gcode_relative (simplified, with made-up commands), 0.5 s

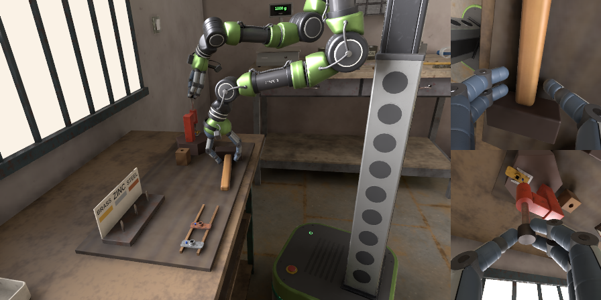R 536 213 1022, 20 31 -93, -81 59 2, 13, tips 0 -17 145, 12 13 146, -12 13 146. L 333 310 842, -20 -11 -97, 86 45 -23, 42, tips 0 30 146, 12 -29 146, -12 -29 146. Base. Camera -171 1097 1300, 50 -76 -42, -85 -52 -6

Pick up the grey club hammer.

T1 G91 G1 X0.1 Y0.9 Z-3.8 A-0.5 B-0.2 C0.0 S0.0
T1 M100 (thumb) 0.0 8.0 -4.1
T1 M100 (index) 0.0 -5.8 -3.4
T1 M100 (middle) 0.0 -6.3 -2.2
T2 G91 G1 X0.3 Y-0.2 Z-3.5 A0.0 B0.0 C0.0 S34.3
T2 M100 (thumb) 0.0 -4.7 0.0
T2 M100 (index) 0.0 3.6 0.1
T2 M100 (middle) 0.0 4.6 0.1
